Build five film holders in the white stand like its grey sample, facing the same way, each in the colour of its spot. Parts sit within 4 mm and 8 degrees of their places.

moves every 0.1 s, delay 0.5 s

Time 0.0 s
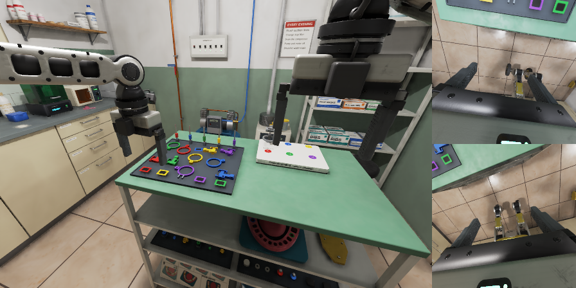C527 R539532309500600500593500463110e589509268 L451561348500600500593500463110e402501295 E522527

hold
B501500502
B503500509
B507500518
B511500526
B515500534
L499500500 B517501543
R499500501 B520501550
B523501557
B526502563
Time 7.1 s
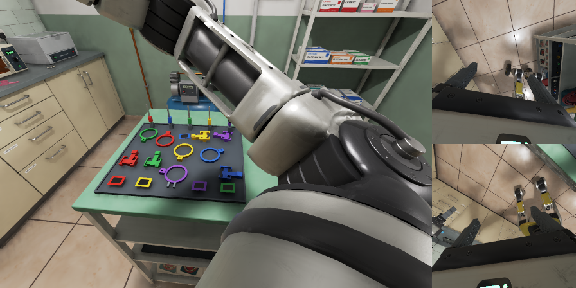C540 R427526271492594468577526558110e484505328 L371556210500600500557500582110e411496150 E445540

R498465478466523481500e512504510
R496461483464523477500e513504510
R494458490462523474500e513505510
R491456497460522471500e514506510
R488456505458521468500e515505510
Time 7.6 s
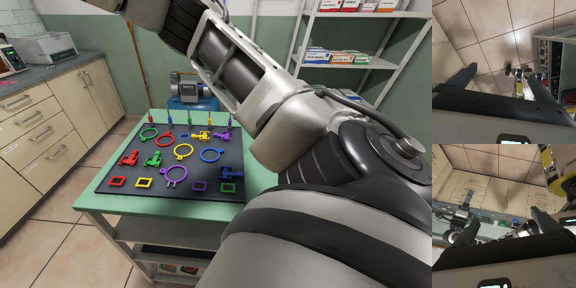C540 R427516256484571431595530510110e489506333 L371556210500600500557500582110e411496150 E445540

R485458514456520466500e515505509
R482462523454519464500
R479468532452517463500
R477475541451516463500
R476482550450516464500
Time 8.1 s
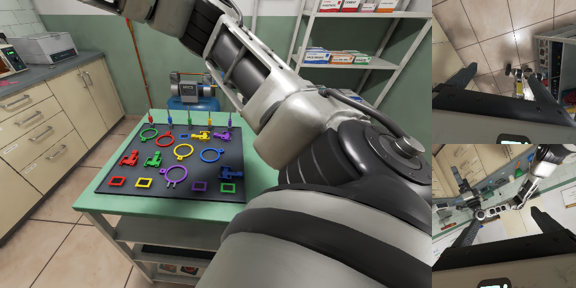C540 R425494248469524408590475464110e496508338 L371557210500600500557500582110e411496150 E445540

R477489557449517467500
R478498564449517470500
R481506569449518473500e516503505
R486513572450520475500
R493519572452521478500
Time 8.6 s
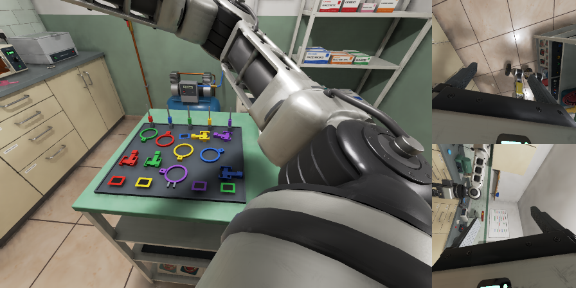C540 R414476262438479424535406498110e505510343 L371556210500600500557500582110e411496150 E445540

R500528570453522480500e515500503
R508536567455524482500e515498502
R516541563457525484500e515502503
R524547559459526485500e514503502
R532553555462527484500e517503502
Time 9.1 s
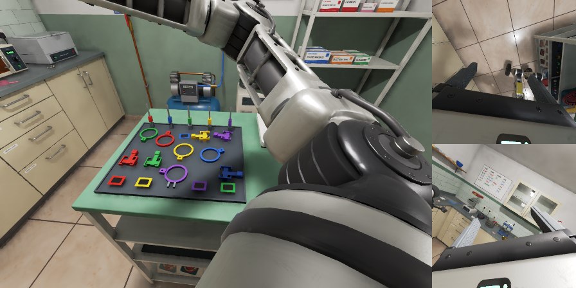C540 R404476297406474478499437578110e514512346 L371556210500600500557500582110e411496150 E445540

R540557550465527483500e519505502
R548560544468527481500e521506502
R555561537470526480500
R560558528473525480500
R562554520475523480500
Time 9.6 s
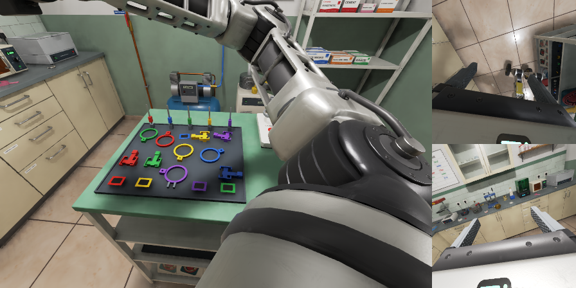C540 R409496333405511530531512594110e522513348 L371556210500600500557500582110e411496150 E445540

R562549512477520480500
R562542507479518480500
R559536502481515482500
R554529499484513484500
R548523497487511486500
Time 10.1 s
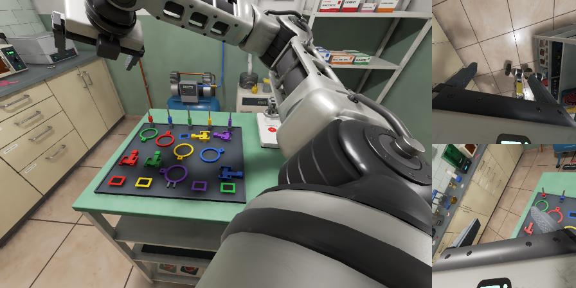C540 R437528355439564548578538550110e535518349 L371556210500600500557500582110e411496150 E445540

R541518496489509488500
R533514496490507490500
R525510496492505492500
R519506497495503494500
R512504498497502496500
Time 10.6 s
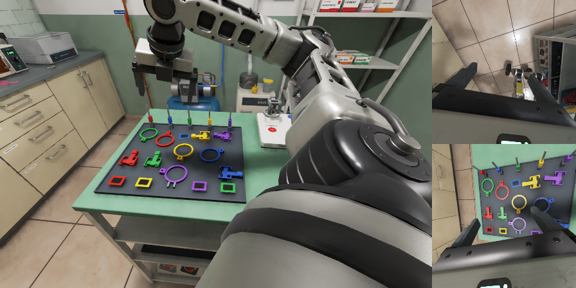C540 R469550358480593531598518509110e548523348 L371556210500600500557500582110e411496150 E445540

R505502499
hold
R500500500
hold
hold
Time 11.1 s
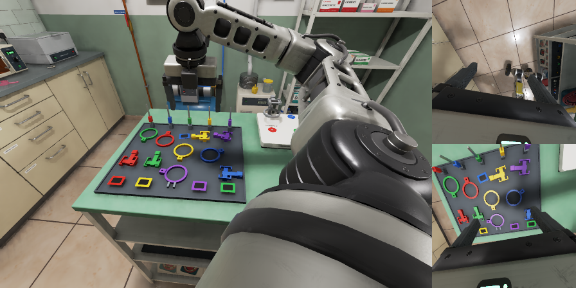C540 R486557356499599516600502496110e555526346 L371556210500600500557500582110e411496150 E445540

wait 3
R501504508501500500460
R502509518503500500460
R504516530506501500460
R506521539509501499470
R506526544511501499500
R506529545512501499500
R506531543512500500500
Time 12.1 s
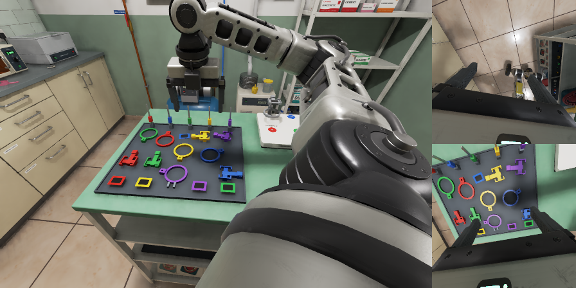C540 R487558357501599516600500495093e555527346 L371556210500600500557500582110e411496150 E445540

R506531540511500500500
R505528534508500500500
R503525526505500500500
R501520517503500500500
R501515510
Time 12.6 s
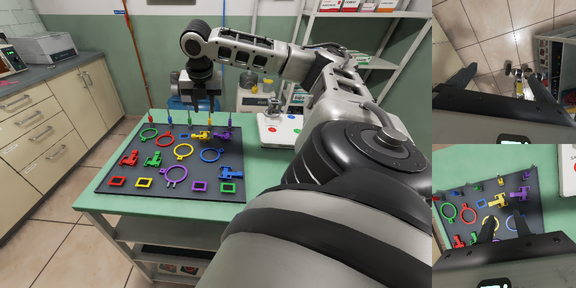C540 R490570377503595531600500493040e558530345 L371556210500600500557500582110e411496150 E445540

R500507504
R500502501
hold
hold
hold
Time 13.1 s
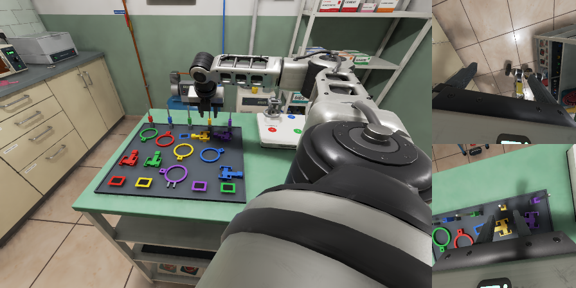C540 R492584394503590543600500493040e558532345 L371556210500600500557500582110e411496150 E445540

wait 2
R500506503
R500512506
R500517509
R500518509e495500503
R501515507e495499503
R501509505
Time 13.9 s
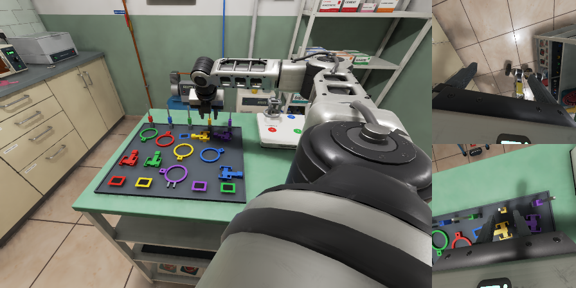C540 R492587395503590543600500493040e558532345 L371556210500600500557500582110e411496150 E445540

R500505503
hold
hold
hold
R500500500500500500460
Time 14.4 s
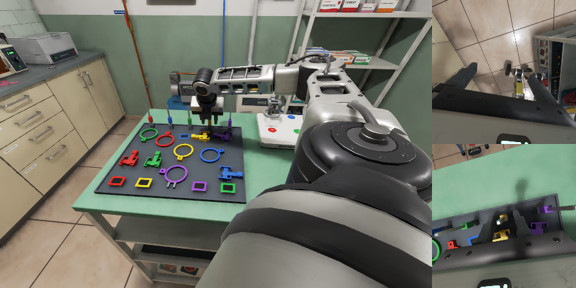C540 R493595399503590543600500493040e556533346 L371557210500600500557500582110e411495150 E445540

hold
hold
hold
R500497500
R500490500
R500484500
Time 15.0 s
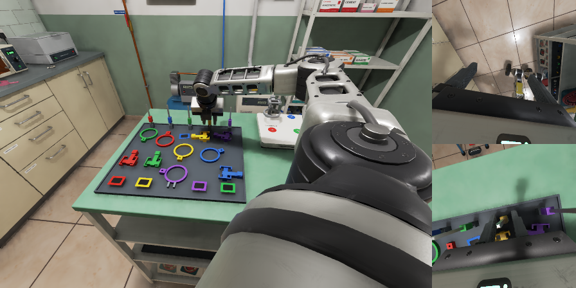C540 R493596400503590543600500493017e555533346 L371556210500600500557500582110e411496150 E445540

R500481499
R500484500
R500492500
hold
R500500500
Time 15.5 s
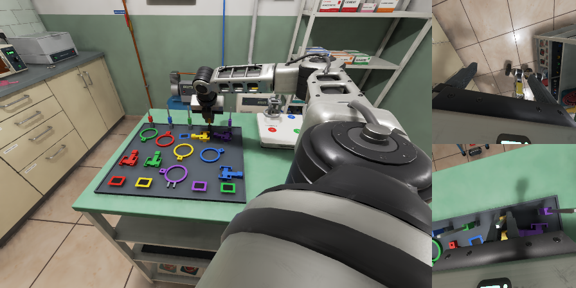C540 R492593400503590543600500493012e555533346 L371556210500600500557500582110e411496150 E445540

hold
R501496500
R503489500
R511481501
R523474503
R535472505
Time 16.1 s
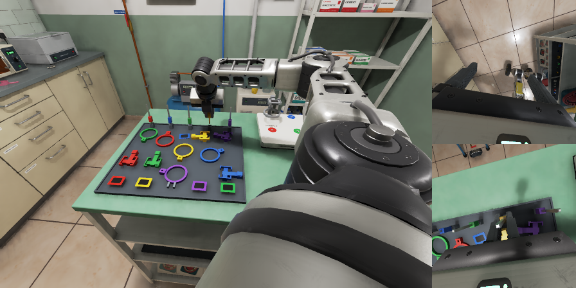C540 R493588400503590543600500493012e556532345 L371556210500600500557500582110e411496150 E445540

R544473506
R549478507
R552483507500501499500
R553488507
R554490507
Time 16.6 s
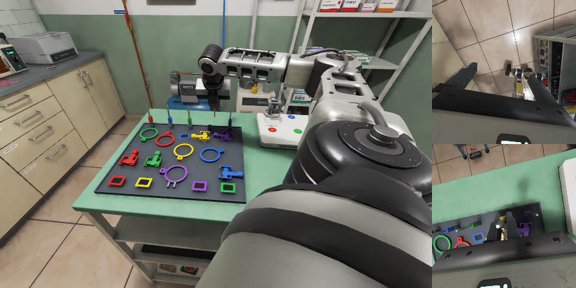C540 R500578400503590543600500493012e561531344 L371556210500600500557500582110e411496150 E445540

R554491507e521507480
R554491507e518508482
R554493508500501500500e515507484
R554495508
R554501507
